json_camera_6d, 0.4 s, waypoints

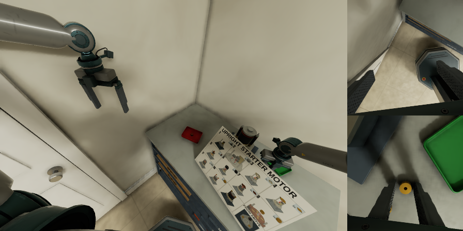R 551 336 720, 0 74 68, 91 28 -30, 38. L -274 -36 511, 0 74 68, 98 14 -16, 128. Base. Camera 1609, 0 -74 -68
{"right": {"position": [0.551, 0.336, 0.720], "rotation": [0.410, -0.617, 0.671, 0.912, 0.280, -0.300], "gripper": 0.038}, "left": {"position": [-0.274, -0.036, 0.511], "rotation": [0.213, -0.661, 0.719, 0.977, 0.143, -0.158], "gripper": 0.128}, "base": [0.000, 0.000, 0.000]}

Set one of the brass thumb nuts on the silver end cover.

{"right": {"position": [0.552, 0.336, 0.720], "rotation": [0.410, -0.618, 0.671, 0.912, 0.280, -0.300], "gripper": 0.000}, "left": {"position": [-0.273, -0.036, 0.511], "rotation": [0.213, -0.662, 0.719, 0.977, 0.143, -0.158], "gripper": 0.128}, "base": [0.000, 0.000, 0.000]}
